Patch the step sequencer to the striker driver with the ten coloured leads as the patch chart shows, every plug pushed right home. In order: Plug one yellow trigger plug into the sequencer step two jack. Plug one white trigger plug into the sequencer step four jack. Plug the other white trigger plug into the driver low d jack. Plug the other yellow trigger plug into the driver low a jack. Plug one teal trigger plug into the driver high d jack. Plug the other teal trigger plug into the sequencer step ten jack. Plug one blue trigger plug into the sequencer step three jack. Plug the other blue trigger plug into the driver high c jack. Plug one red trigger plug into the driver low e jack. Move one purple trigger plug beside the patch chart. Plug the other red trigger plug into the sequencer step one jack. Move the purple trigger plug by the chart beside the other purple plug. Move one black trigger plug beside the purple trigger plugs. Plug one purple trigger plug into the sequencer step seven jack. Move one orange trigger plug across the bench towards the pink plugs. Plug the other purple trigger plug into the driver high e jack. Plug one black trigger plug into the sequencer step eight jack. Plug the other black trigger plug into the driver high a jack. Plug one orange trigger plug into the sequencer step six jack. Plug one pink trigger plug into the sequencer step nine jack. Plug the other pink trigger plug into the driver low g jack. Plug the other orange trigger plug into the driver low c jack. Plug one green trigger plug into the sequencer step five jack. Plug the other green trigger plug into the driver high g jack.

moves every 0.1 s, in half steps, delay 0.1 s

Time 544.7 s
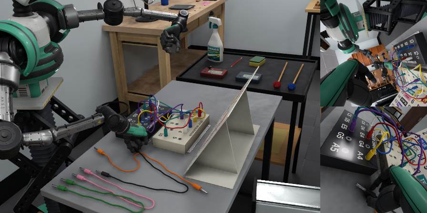C528 R465684526498600505579499561006t515532624i515562626m506543574r490540566l479539560e378627461 L507619618524543413596501527008t515470624i515437625m506457574r490460566l478461559e440580655

Rt501504500i501494500
Rt501502499i501496499
Rt501507498i502491497m500500498r500500499l500500498
Rt501512495i502486494m500500497r500500497
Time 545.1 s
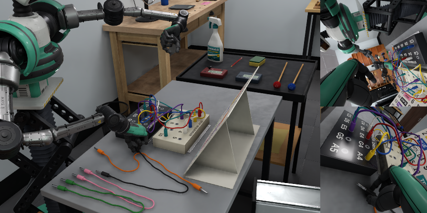C528 R465683526498600505579499561003t515534625i516560627m506543574r490540566l479539560e378627461 L507619618524543413596501527008t515470624i515437625m506457574r490460566l478461559e440580655

R496506498t501514495i502485494m500500497l501500497
Rt501515495m500500497r500500497l501501497
Rm500500497r500500497
Rm500500497l500500498
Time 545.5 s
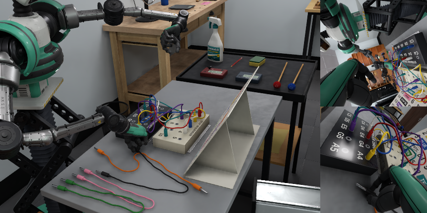C528 R465684526498600505579499561001t515535624i516558625m506544571r491540562l479540556e378627461 L507619618524543413596501527008t515470624i515437625m506457574r490460566l478461559e440580655

Rm500500497r499500497l500500498
R499506496507500507500
R500506493516500516500m500500497r500501497l500501498
R503506491525500522500
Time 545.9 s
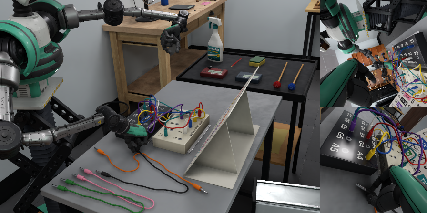C528 R465684526496600507579499561001t515535624i516558625m506544568r490540559l479540554e378627461 L507619618524543413596501527008t515470624i515437625m506457574r490460566l478461559e440580655

R503506491529500524500t502514496m500500497r500501498l500501498
R505506489531500525500
R506506491531500525500
R506506491531500525500m500501498r500501499l500501499
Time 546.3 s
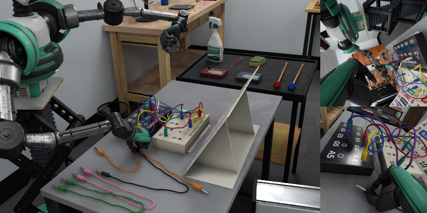C528 R465684525481595526579499561001t515535624i516558625m506544565r490541557l478541552e381627462 L507619618524543413596501527008t515470624i515437625m506457574r490460566l478461559e440580655

R506508491531500525500
R504508492531500525500
R504508492531500525500
R503506493527498522500
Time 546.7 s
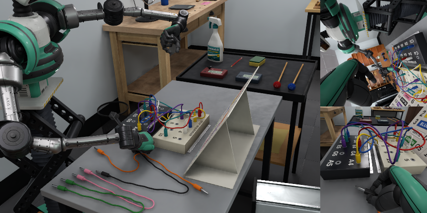C528 R466684525466582546580499561001t516535624i516558625m507545563r490542556l478542551e385630466 L507619618524543413596501527008t515470624i515437625m506457574r490460566l478461559e440580655

R504506495522498519500
R502504496515500511500
hold
hold
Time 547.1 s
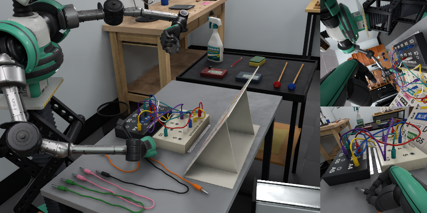C528 R466684524456569558579499561002t516535624i516558625m507545563r490542556l478542551e389633470 L507619618524543413596501527008t515470624i515437625m506457574r490460566l478461559e440580655

hold
R499498498
R499490498
R499474498498500501500
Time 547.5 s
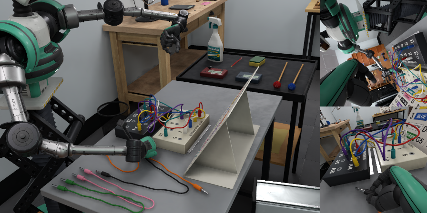C528 R466684524456568558579499561002t516535624i516558625m507545563r490542556l478542551e389633470 L507619618524543413596501527008t515470624i515437625m506457574r490460566l478461559e440580655

R500456500496498498500
R502438503490496492500
R505430504483494485500
R508426504476490480500
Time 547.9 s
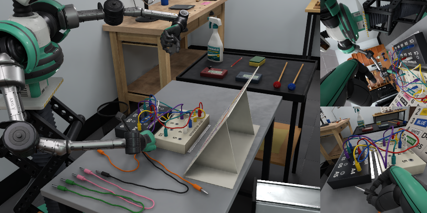C528 R466676524457571555579500562002t515535624i516558625m507545563r490542556l478542551e388630467 L507619618524543413596501527008t515470624i515437625m506457574r490460566l478461559e440580655

R509426506474488476500
R507426507474488476500
R507426507474488476500
R507428507473488475500
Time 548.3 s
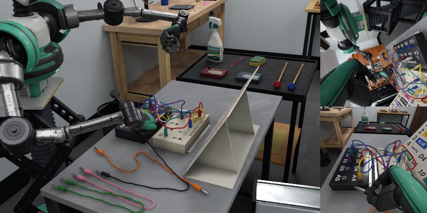C528 R468661525466586538574500567002t515535624i516558625m507545563r490542556l478542551e389623461 L507619618524543413596501527008t515470624i515437625m506457574r490460566l478461559e440580655

R511432509475488474500
R520444518476488473500
R530458526475490471500
R536468531475490471500
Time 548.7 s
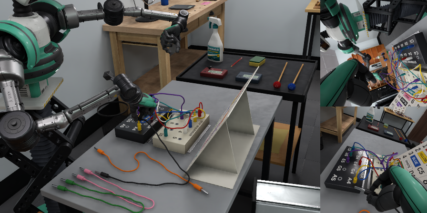C528 R472647527483597516567499574002t515535624i516558625m507545563r490542556l478542551e395618460 L507619618524543413596501527008t515470624i515437625m506457574r490460566l478461559e440580655

R539474536475488471500
R540476538477488470500
R539478536477488470500
R539478536479490469500
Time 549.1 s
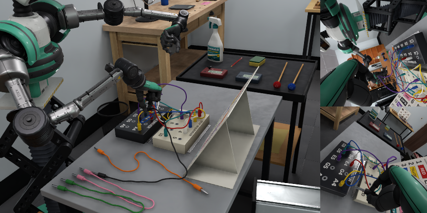C528 R480643532501600500562500579002t515535624i516558625m507545563r490542556l478542551e403618464 L507619618524543413596501527008t515470624i515437625m506457574r490460566l478461559e440580655

R539480536479490469500
R539488539480488468500
R537496540480488468500
R535502541480488468500
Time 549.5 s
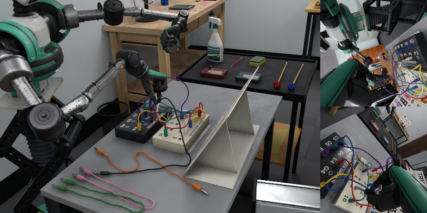C528 R491639540526595484554500584002t515535624i516558625m507545563r490542556l478542551e412619471 L507619618524543413596501527008t515470624i515437625m506457574r490460566l478461559e440580655

R533504541482488466500
R533506541482488466500
R533510541483490465500
R530518537485490467500
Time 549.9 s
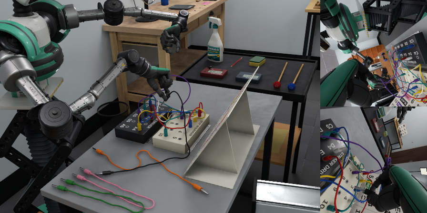C528 R498639547545585475548500588002t515535624i516558625m507545563r490542556l478542551e414620475 L507619618524543413596501527008t515470624i515437625m506457574r490460566l478461559e440580655

R524530532487490470500
R514550520489492476500
R507566510491492480500
R502560503494494485500
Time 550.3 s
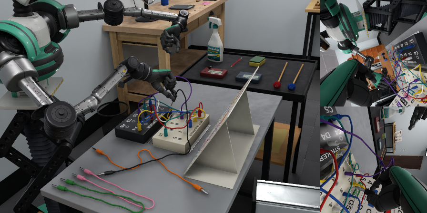C528 R504645554563571470543500590002t515535624i516558625m507545563r490542556l478542551e414624480 L507619618524543413596501527008t515470624i515437625m506457574r490460566l478461559e440580655

R501542502498496489500
R501522502
R500508500499500498500
hold
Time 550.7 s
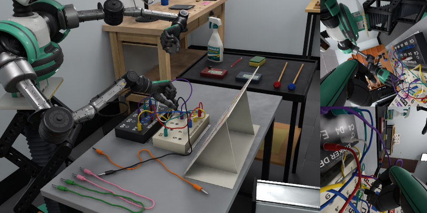C528 R505654554570565470540500592002t515535624i516558625m507545563r490542556l478542551e411628480 L507619618524543413596501527008t515470624i515437625m506457574r490460566l478461559e440580655

hold
R505504497502500496500
R508512494503500493500
R508520494504500495500
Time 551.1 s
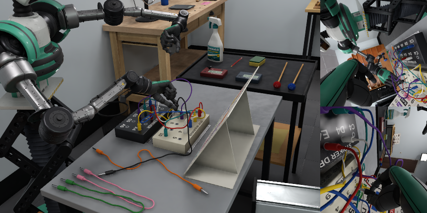C528 R505654554570564470540499592002t515535624i516558625m507545563r490542556l478542551e411628480 L507619618524543413596501527008t515470624i515437625m506457574r490460566l478461559e440580655

R505524497502500496500
R503524498
R500520500
R500512500
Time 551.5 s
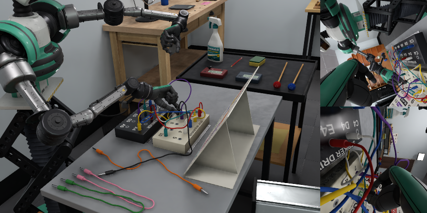C528 R507659553572563471540497592002t515535624i516558625m507545563r490542556l478542551e408630480 L507619618524543413596501527008t515470624i515437625m506457574r490460566l478461559e440580655

hold
hold
hold
hold
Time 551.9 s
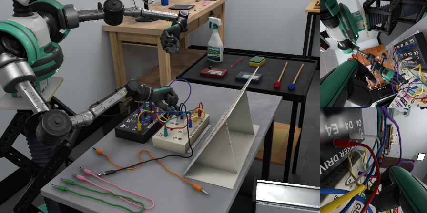C528 R507661553572563471540497592002t515535624i516558625m507545563r490542556l478542551e408630481 L507619618524543413596501527008t515470624i515437625m506457574r490460566l478461559e440580655

hold
hold
hold
R498504501
R498510501
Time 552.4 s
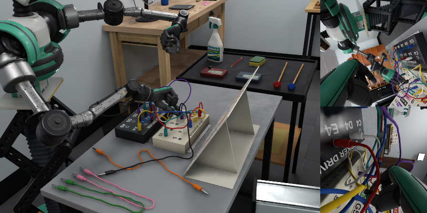C528 R507660553572563471540497592002t515535624i516558625m507545563r490542556l478542551e408630481 L507619618524543413596501527008t515470624i515437625m506457574r490460566l478461559e440580655

R498512501
R500510500
R500510500
R500508500
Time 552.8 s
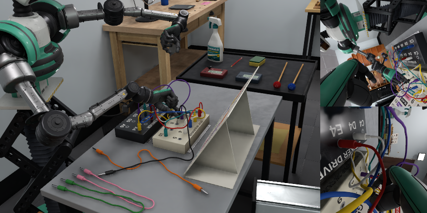C528 R507663553572563471540497592002t515535624i516558625m507545563r490542556l478542551e408631481 L507619618524543413596501527008t515470624i515437625m506457574r490460566l478461559e440580655

hold
hold
hold
hold
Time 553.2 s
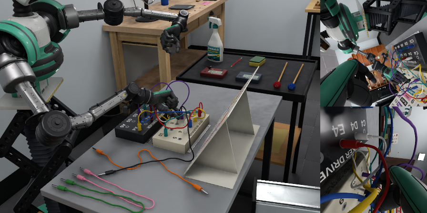C528 R507664553572563471540497592002t515535624i516558625m507545563r490542556l478542551e407631481 L507619618524543413596501527008t515470624i515437625m506457574r490460566l478461559e440580655

R496502501
R492504503
R488504503
R486504505
R489506505
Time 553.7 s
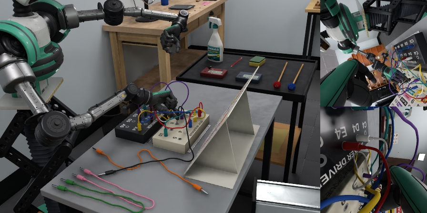C528 R505664554572563471540496592002t515535624i516558625m507545563r490542556l478542551e407632481 L507619618524543413596501527008t515470624i515437625m506457574r490460566l478461559e440580655

R492510503
R497512502
R497512499
R497510499
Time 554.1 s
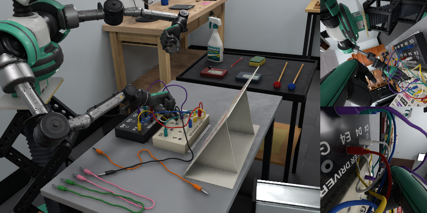C528 R504666554573562471540496592001t514535624i516558625m507545563r490542556l478542551e406633482 L507619618524543413596501527008t515470624i515437625m506457574r490460566l478461559e440580655

R499508498
hold
hold
hold
